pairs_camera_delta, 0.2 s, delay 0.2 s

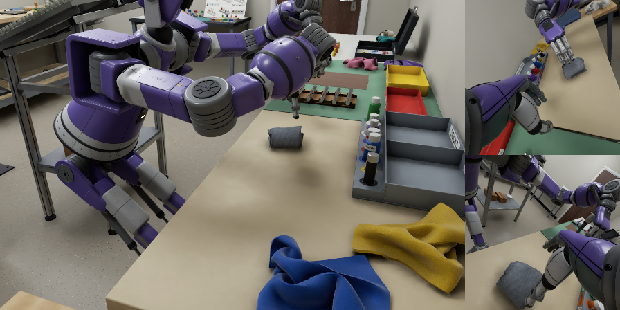R 159 -136 1034, -1 85 52, -10 -52 85, 96, tips 15 -13 123, 21 106 124, 4 107 125, -12 106 122. L 258 -270 1219, 0 89 45, -27 -43 86, 42, tips 15 -18 124, 24 -75 125, 6 -76 125, -10 -40 66. Base. Camera 455, 0 -89 -45

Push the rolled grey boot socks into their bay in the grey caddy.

R: position x=-8 y=+18 z=+6 rotation rx=-2.4 ry=+1.6 rz=+0.8 grip=-1 thumb thumb_x=+0 thumb_y=+0 thumb_z=+0 index index_x=+0 index_y=+0 index_z=+0 middle middle_x=+0 middle_y=-1 middle_z=-1 ring ring_x=+0 ring_y=+1 ring_z=+0 | L: grip=+1 thumb thumb_x=+0 thumb_y=+1 thumb_z=+0 middle middle_x=+0 middle_y=+0 middle_z=+0 ring ring_x=+0 ring_y=+0 ring_z=+0
